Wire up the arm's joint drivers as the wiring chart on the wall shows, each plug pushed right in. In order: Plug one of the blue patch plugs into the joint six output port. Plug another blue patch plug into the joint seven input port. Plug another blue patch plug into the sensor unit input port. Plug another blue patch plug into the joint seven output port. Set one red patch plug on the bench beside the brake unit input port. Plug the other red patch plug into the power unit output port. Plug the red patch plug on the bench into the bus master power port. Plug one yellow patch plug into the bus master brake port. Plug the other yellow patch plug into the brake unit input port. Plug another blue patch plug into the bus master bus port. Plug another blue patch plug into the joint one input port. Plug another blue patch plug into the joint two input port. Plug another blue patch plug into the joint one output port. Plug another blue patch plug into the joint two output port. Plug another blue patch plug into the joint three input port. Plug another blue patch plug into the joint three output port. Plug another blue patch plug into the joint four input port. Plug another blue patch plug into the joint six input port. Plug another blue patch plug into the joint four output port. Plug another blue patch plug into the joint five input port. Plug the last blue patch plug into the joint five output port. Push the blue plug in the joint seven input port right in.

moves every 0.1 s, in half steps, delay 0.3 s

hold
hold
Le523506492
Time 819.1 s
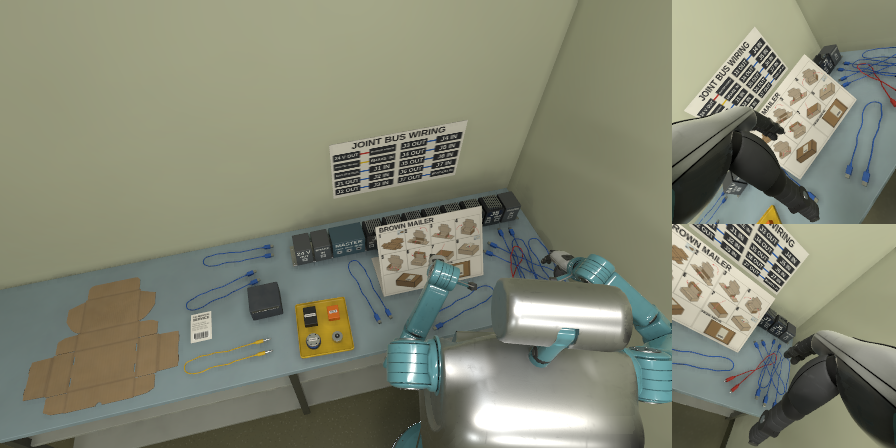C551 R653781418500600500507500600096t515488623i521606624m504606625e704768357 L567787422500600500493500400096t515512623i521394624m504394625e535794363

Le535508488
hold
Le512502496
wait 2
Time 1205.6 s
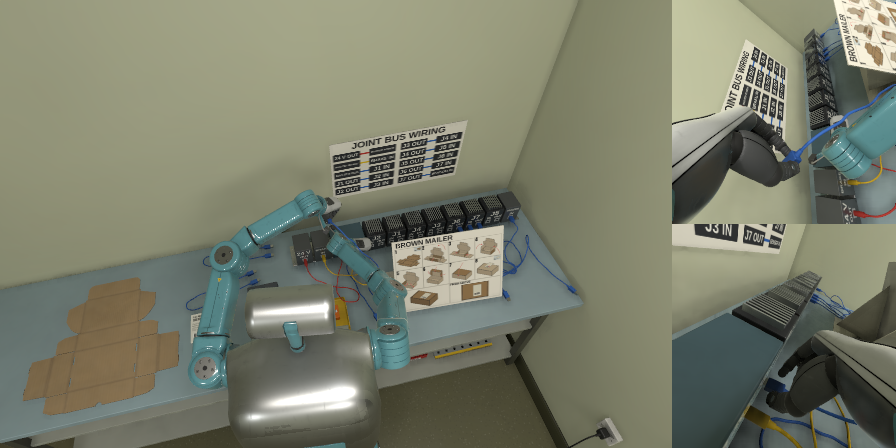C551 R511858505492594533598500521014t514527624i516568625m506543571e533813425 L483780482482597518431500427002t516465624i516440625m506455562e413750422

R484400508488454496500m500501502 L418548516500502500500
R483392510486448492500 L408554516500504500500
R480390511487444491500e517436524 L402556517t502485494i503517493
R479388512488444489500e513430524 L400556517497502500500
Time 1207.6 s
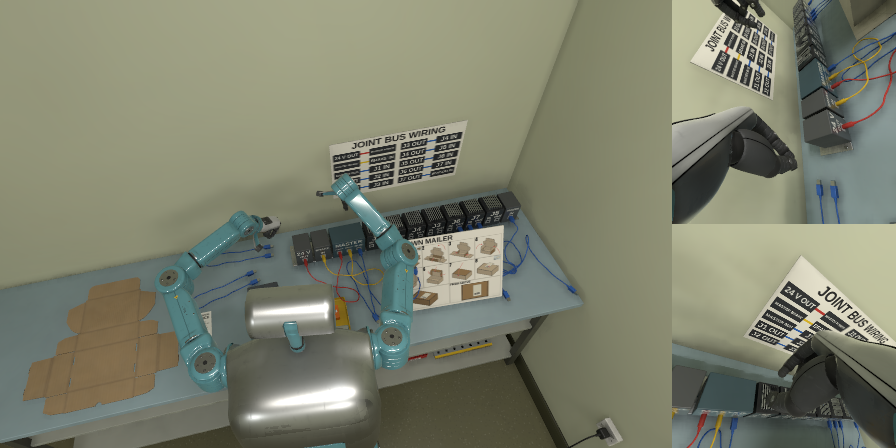C551 R500789508497600500525501597014t514527624i516568625m506544574e539775437 L427812492483597519427500431000t515458625i516447626m506456572e368770415

hold
Lt500496498
hold
B501497493
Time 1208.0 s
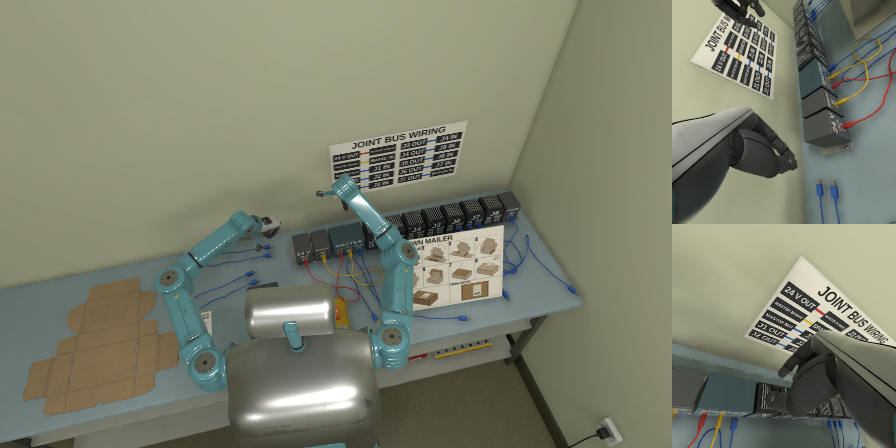C551 R500789508497600500525501597014t514527624i516568625m506544574e539775437 L427812492483597519427500431000t515458624i516447626m507456568e368770415

Li501504499 B502491479
B504484462
Li501503499 B505478448
B505473439
B505472436
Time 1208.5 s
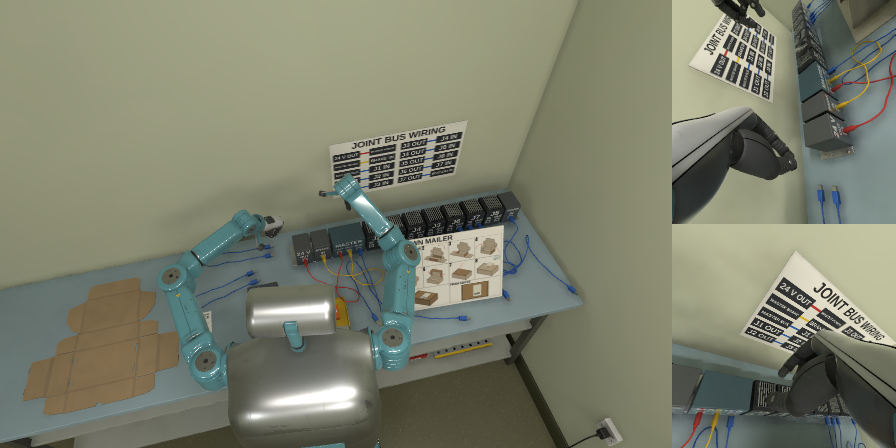C551 R505789508497600500528500596014t514527624i516568625m506544574e543775435 L432812493484597519425501433000t515458624i516447626m507456568e371770418

B505473437
B505476443
B504480455
Lt500496499 B503487470
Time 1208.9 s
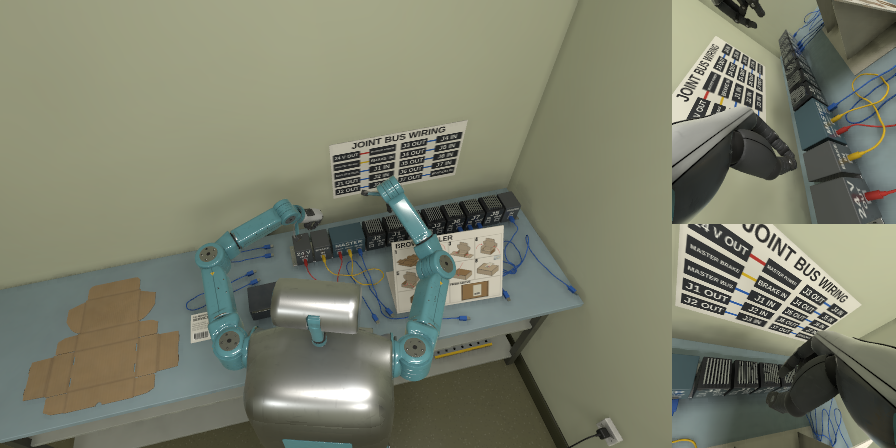C551 R546789501497600501545501589014t514527624i516568625m506544574e570775423 L471812500487597522415500448000t515458624i517447626m507456568e397770437

B501494486
hold
hold
hold
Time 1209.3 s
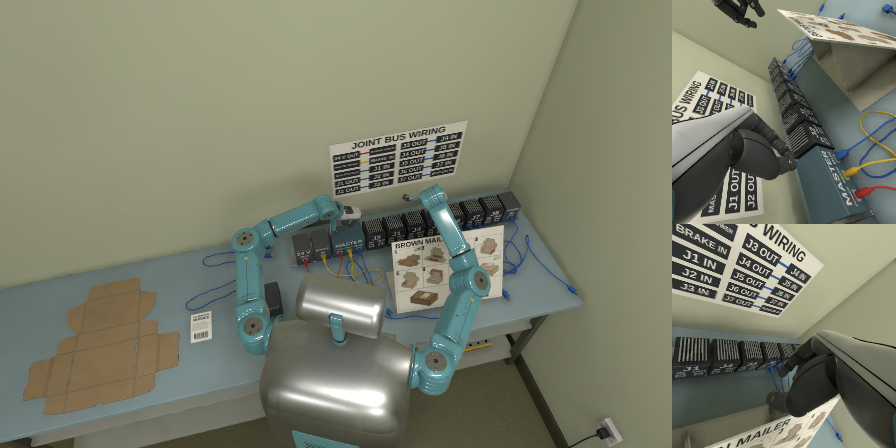C551 R578789491497600501557501582014t514527624i516568625m506544574e589775410 L503812501490597524408500461000t515458624i517447626m507456568e421769449

hold
L506512502502502501500t501497499
L510528503502506501500t500501499i500499499m500500501
L517550504503512502500t500510500i499491500m500500503
